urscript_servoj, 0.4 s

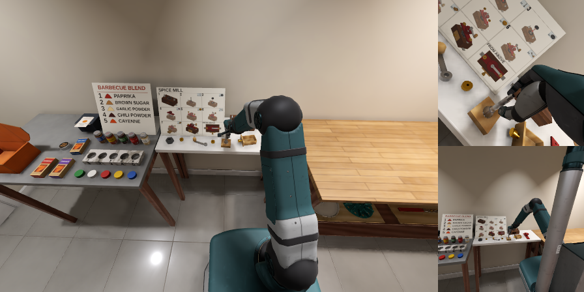R joints -10 39 102 -6 0, 689 126 87, 16 3 -99, 97 17 16, 17, tips 15 25 124, 15 68 125, 6 44 74. Torso joints 658. Base. Head 0 49. Camera 18 173 747, 66 0 -75, 0 -100 0
servoj([-0.1737, 0.6741, 1.7731, -0.1101, 0.0014])
rq_move(211)
set_thumb([0.015, 0.025, 0.124])
set_index([0.015, 0.068, 0.125])
set_middle([0.006, 0.044, 0.074])
set_torso([0.658])
set_base([0.000, 0.000, 0.0000])
set_head([0.0016, 0.8551])

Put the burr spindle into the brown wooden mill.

servoj([-0.1804, 0.6619, 1.7964, -0.1214, -0.0003])
rq_move(212)
set_index([0.014, 0.068, 0.126])
set_head([0.0014, 0.8533])
